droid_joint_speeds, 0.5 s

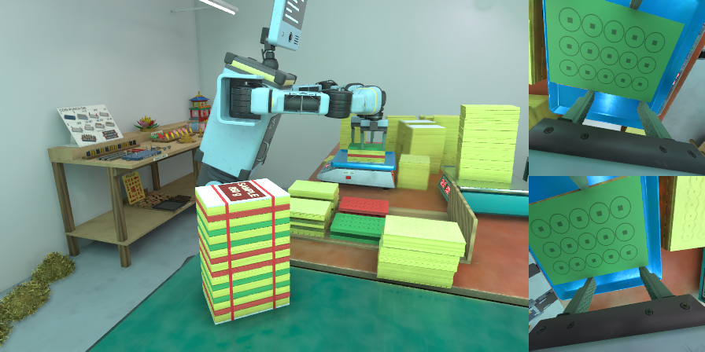R joints 108 -8 -87 58 -96 92 -18, 531 86 179, 0 -3 -100, 99 -11 1, 76. L joints 114 45 -96 103 -90 86 -38, 494 225 179, 0 2 -100, -99 11 0, 76. Torso joints 448. Base. Camera 390 -1433 464, -22 94 -27, 97 22 -2

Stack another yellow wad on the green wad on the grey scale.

[0.07, 0.30, 0.06, 0.37, 0.06, 0.09, -0.02, 0.31, 0.11, -0.11, 0.03, 0.04, 0.11, 0.08, 0.23, 0.31, -0.001, 0.000, 0.000, 0.000]
